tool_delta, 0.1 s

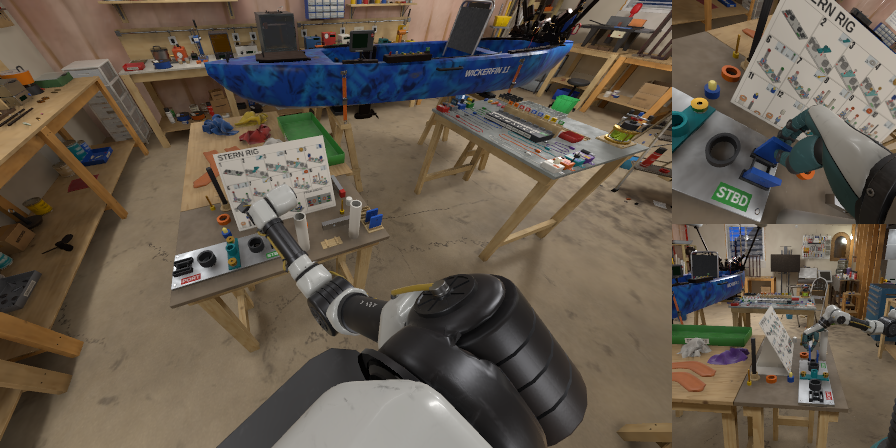R -227 590 560, -14 99 0, -36 -5 93, 3, tips 15 37 124, 23 55 125, 7 55 125, -10 43 56, -22 42 51. Base. Head -41 47. Camera 1546, 0 73 68, 100 0 0

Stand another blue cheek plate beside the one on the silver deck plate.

R499500503494501500498t500514495i498492497m499492496r500501500l500500499 B500500500 E501500
